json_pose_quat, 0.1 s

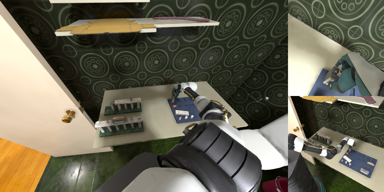R 388 -684 100, 9 15 -99, 87 -50 0, 32, tips 15 14 124, 15 79 125, 7 43 75, -10 40 66, -22 39 59. Base. Head -38 46. Camera 53 -57 764, 55 -43 -72, -62 -79 0
{"arm": {"position": [0.388, -0.684, 0.100], "rotation": [0.042, -0.863, -0.499, -0.076], "gripper": 0.032, "thumb": [0.015, 0.014, 0.124], "index": [0.015, 0.079, 0.125], "middle": [0.007, 0.043, 0.075], "ring": [-0.010, 0.040, 0.066], "little": [-0.022, 0.039, 0.059]}, "base": [0.000, 0.000, 0.000], "head": [-0.664, 0.800]}

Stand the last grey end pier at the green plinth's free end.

{"arm": {"position": [0.388, -0.684, 0.097], "rotation": [0.043, -0.860, -0.502, -0.076], "gripper": 0.025, "thumb": [0.015, 0.019, 0.124], "index": [0.015, 0.074, 0.125], "little": [-0.021, 0.039, 0.059]}}
